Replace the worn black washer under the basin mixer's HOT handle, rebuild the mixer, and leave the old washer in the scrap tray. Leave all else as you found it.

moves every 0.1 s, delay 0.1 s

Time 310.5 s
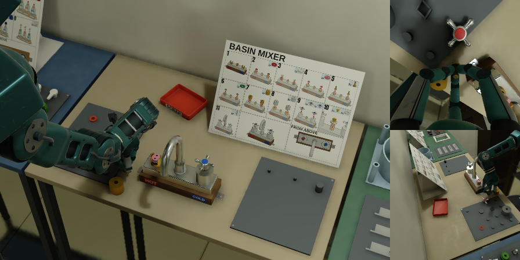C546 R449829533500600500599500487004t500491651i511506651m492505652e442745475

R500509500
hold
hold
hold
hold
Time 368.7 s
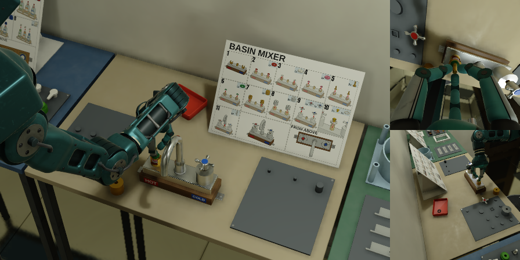C546 R473806533500600500582500443015t500483652i514508652m487508652e449746468

R490484496497498499500t500481500i516510500m483510500
R480492492495496497500t500484500i515509500m485509500
R470500487493495497500
R461511484492494496500
R456520482491493495500
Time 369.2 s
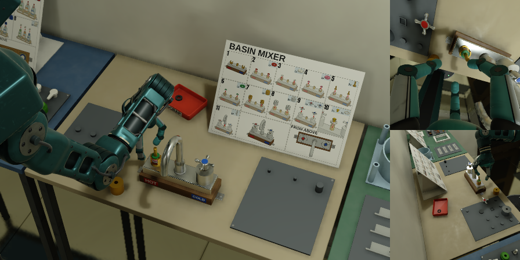C546 R463802528504600493585493449061t500460652i533519652m467519652e444749467

R457528482491492495500
R462532484491492496500
R473534489493494496500
R484531493494495497500
R493522497
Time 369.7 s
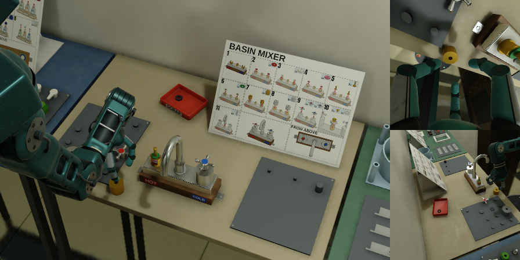C546 R444817520515597479590478462063t500460652i534520652m465520652e433754462

R498512500
R500506500
hold
hold
hold
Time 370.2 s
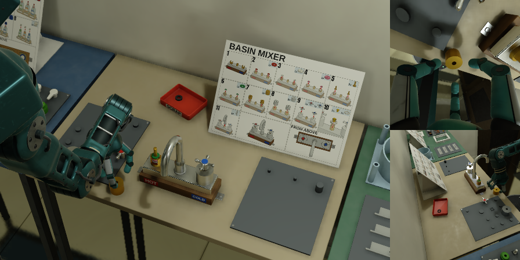C546 R443823519516596477590477464063t500460652i534520652m465520652e432753463

hold
R500504500t500504500i496498500m504498500
R501508500
R501511500
R500513501t500501500
R500515501t500506499i492495498m508495498
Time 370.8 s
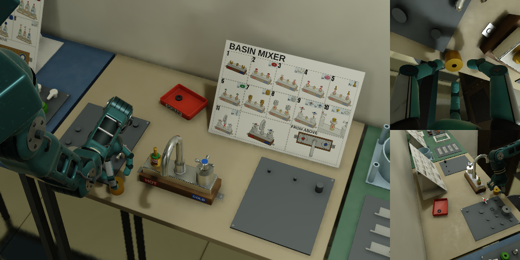C546 R444825519516596477590477464056t500463652i531518652m469518652e432753464

R500515501t500500501i499500500m501499500
R500513500t500506499i492495498m508495498
R500511499t500499501i503502501m497502501
R500507499
Rt500497501
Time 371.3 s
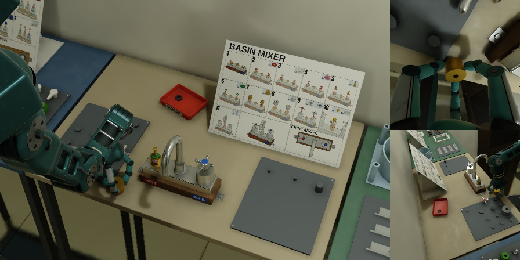C546 R444833519516596477590477464044t500468652i525515651m474515651e433752466

hold
hold
Rt500502500i498499500m502499500
Rt500508500i493496500m507496500
Rt500510500i490494500m510494500
Rt500502499i497498499m503498499
